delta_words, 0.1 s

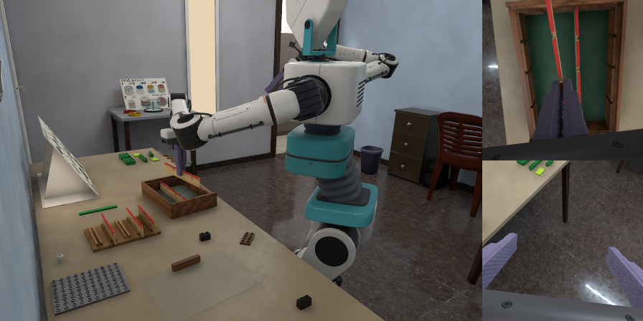R 153 176 1618, -63 73 25, 48 11 87, 128. L -217 436 1226, 0 100 0, -75 0 -66, 3. Base. Camera 553, 0 30 95, 100 -1 0

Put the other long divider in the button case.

R right 0 tipaway 0 L right 12 down 16 away 19 cw 4 close 3
